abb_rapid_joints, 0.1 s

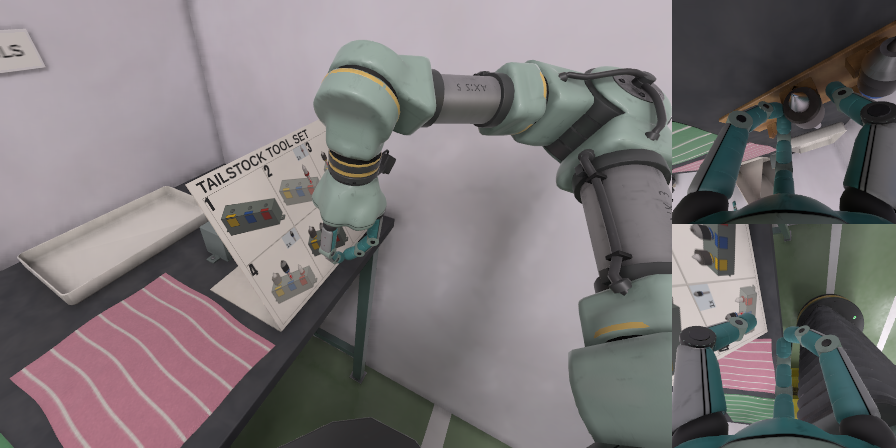R joints 114 43 -89 123 -114 114 42, 417 -177 180, 17 -1 -99, -99 0 -17, 24, tips 0 -43 146, 7 4 147, -8 4 147. L joints 84 70 -84 53 -88 88 -2, 541 576 38, 38 -37 -85, 69 72 0, 35, tips 0 59 147, 8 -4 147, -7 -4 147. Torso joints 299. Base. Camera 105 -32 488, 74 -31 -60, -39 -92 0
T_ROB_R: MoveAbsJ [113.8,43.3,-89.1,123.0,-113.7,114.4,42.1], vmax, fine, tool0;
T_ROB_R: g_MoveTo 24.0;
T_ROB_R: Set_thumb [0.0,-43.0,146.4];
T_ROB_R: Set_index [7.3,4.1,146.7];
T_ROB_R: Set_middle [-7.6,3.9,147.0];
T_ROB_L: MoveAbsJ [83.7,70.2,-84.3,52.8,-88.2,87.9,-1.7], vmax, fine, tool0;
T_ROB_L: g_MoveTo 34.8;
T_ROB_L: Set_thumb [0.0,59.4,147.1];
T_ROB_L: Set_index [7.7,-4.0,146.8];
T_ROB_L: Set_middle [-7.1,-4.1,146.5];
Set_torso [298.7];
Set_base [0.0,0.0,0.0];

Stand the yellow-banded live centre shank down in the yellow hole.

T_ROB_R: g_MoveTo 23.2;
T_ROB_R: Set_thumb [0.0,-43.0,147.2];
T_ROB_R: Set_index [6.6,4.5,146.2];
T_ROB_R: Set_middle [-6.7,4.5,146.8];
T_ROB_L: MoveAbsJ [83.7,70.0,-84.3,52.2,-88.2,88.1,-2.2], vmax, fine, tool0;
T_ROB_L: g_MoveTo 32.5;
T_ROB_L: Set_thumb [0.0,59.6,147.1];
T_ROB_L: Set_index [5.5,-3.4,146.9];
T_ROB_L: Set_middle [-5.9,-1.9,145.8];
Set_base [0.0,0.2,0.0];
